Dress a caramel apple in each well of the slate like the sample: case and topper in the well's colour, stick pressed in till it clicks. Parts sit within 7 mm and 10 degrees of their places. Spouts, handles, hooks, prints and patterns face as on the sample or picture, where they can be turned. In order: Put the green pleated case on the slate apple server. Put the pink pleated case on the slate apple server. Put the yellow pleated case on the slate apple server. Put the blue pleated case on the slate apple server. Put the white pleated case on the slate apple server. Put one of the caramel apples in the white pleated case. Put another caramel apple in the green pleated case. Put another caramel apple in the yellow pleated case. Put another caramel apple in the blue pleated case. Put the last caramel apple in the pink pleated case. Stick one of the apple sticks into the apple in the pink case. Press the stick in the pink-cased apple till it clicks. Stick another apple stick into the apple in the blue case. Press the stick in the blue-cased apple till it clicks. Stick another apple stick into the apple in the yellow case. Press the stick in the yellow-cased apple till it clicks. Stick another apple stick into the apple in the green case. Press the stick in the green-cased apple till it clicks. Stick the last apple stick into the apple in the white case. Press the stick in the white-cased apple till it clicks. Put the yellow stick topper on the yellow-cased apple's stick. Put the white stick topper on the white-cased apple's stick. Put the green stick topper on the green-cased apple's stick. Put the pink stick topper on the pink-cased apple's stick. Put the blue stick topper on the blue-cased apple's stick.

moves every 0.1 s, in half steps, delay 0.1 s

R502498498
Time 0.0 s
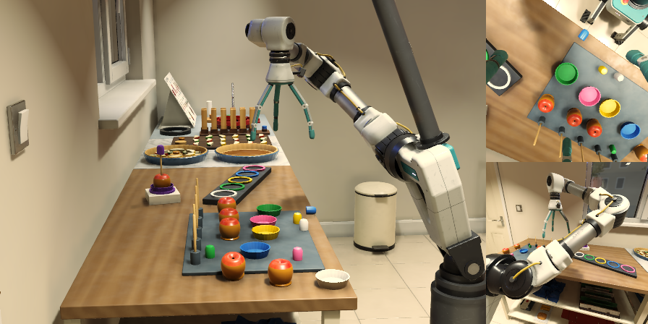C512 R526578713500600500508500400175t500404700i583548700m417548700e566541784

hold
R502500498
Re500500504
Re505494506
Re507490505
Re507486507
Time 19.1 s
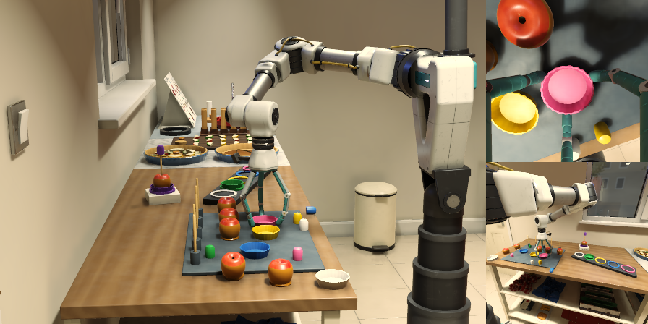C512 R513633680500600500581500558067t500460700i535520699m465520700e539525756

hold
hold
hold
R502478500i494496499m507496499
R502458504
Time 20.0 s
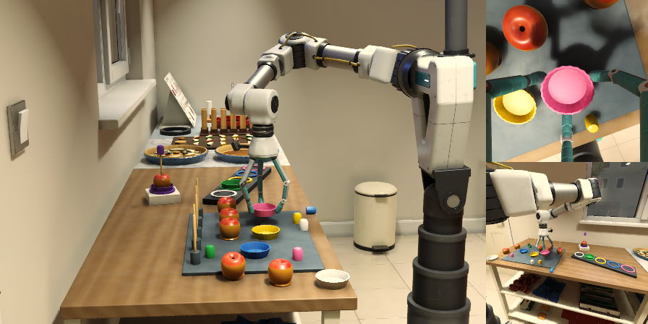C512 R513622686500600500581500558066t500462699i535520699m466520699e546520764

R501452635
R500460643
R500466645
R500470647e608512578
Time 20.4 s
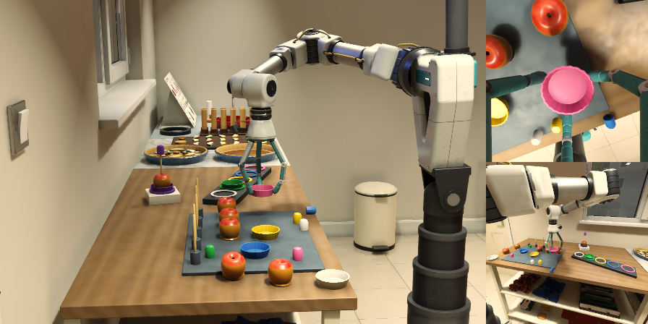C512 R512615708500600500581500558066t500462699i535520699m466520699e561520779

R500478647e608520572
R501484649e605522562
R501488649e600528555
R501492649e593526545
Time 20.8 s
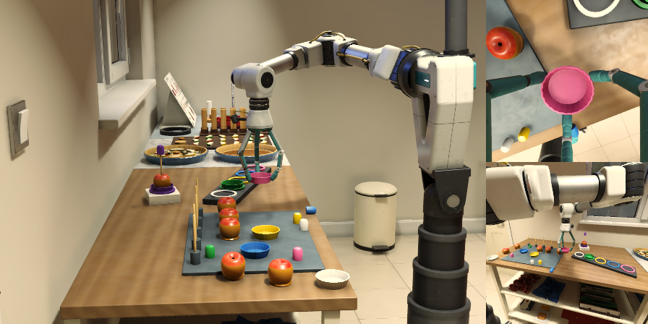C512 R512613732500600499581500558066t500462699i535520699m466520699e578523789

R501496649
R499498649
R501498649
R501498649
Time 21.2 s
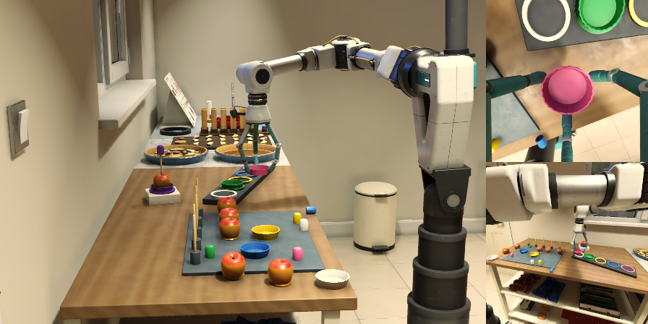C512 R511612755500600499581500559066t500462699i535520699m466520699e590527795

R501498651
R501498651
R501498651
R501496651
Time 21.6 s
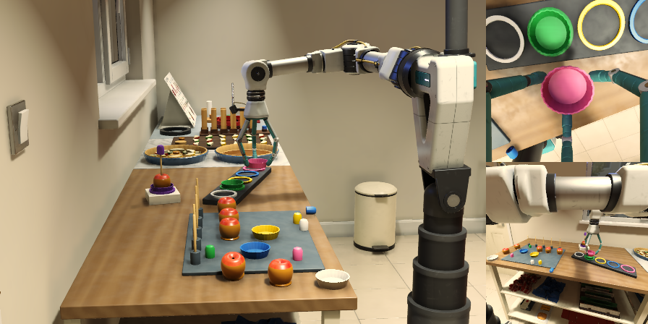C512 R511613779500600499581500558066t500462699i535520699m466520699e598531797

R501496649
R501496649
R499498649e490496499
R499502649e478494496
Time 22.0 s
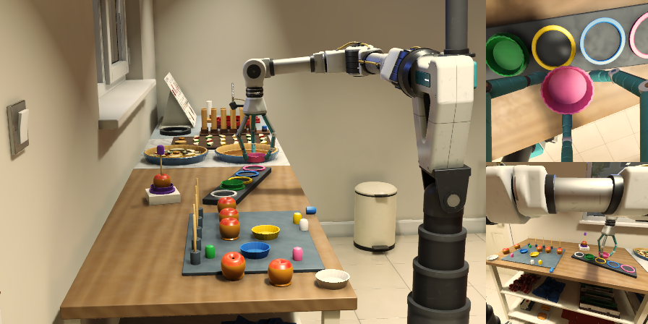C512 R510613802500600499581500558066t500462699i535520699m466520699e600532797

R499508649e465492493
R500514647e453494491
R502520641e438498486
R501524631
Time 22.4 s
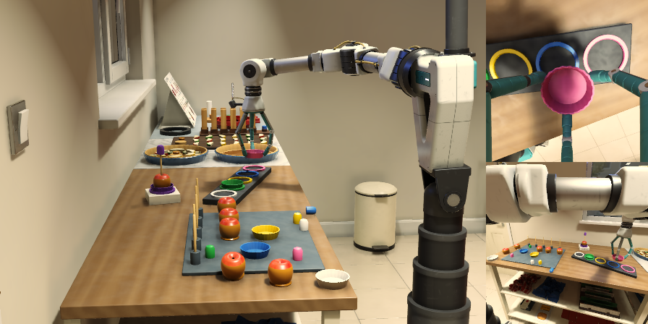C512 R510615826500600499581500558066t500462699i535520699m466520699e594530796

R502530598
R502532564
R503524532
hold
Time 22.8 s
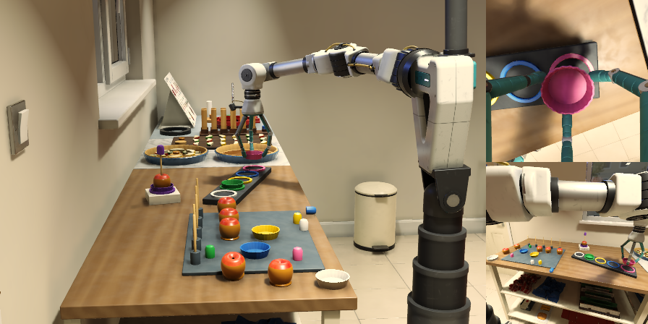C512 R509620839500600499581500558066t500462699i535520699m466520699e587532794

hold
hold
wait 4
R505494493
hold
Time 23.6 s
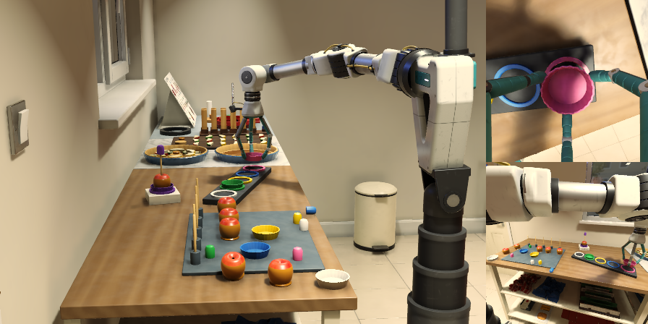C512 R509621840500600500581500558066t500462699i535520699m466520699e586532794

hold
hold
hold
R506508497
R506522497
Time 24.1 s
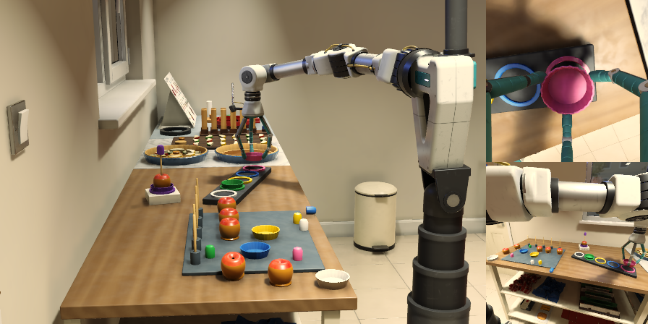C512 R509621840500600500581500558066t500462699i535520699m466520699e587532794

R506536497
R504542496
R504538496
R504532496t500504499i495497499m505498499
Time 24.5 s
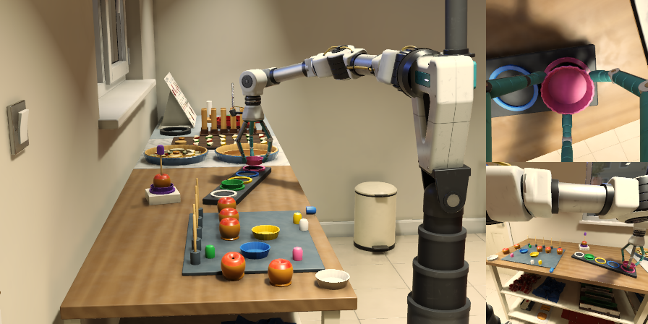C512 R510627840500600500581500558066t500462699i535520699m466520699e586534793

Rt500501500i498499500m502499500
Rt500499500i501500500m499500500
R504500496t500498500i501501500m499500500
Rt500498500i502501500m498501500
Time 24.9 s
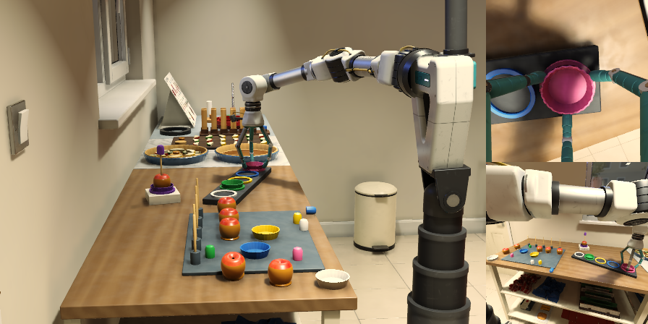C512 R510630840500600500581500558068t500460699i536521699m465520700e585535793

Rt500498500i502501500m497501500
Rt500494500i504503500m494503500
Rt500494500i504502500m493504500
hold
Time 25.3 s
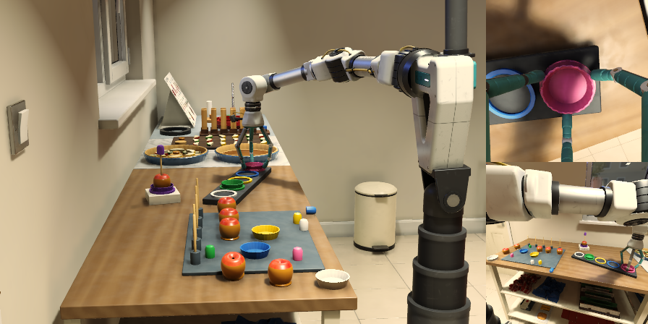C512 R510630840500600500581500559078t500455699i539523699m461523699e585535793

Rm499501500
hold
hold
R504478496t500497500i503502500m498501500
R505458491
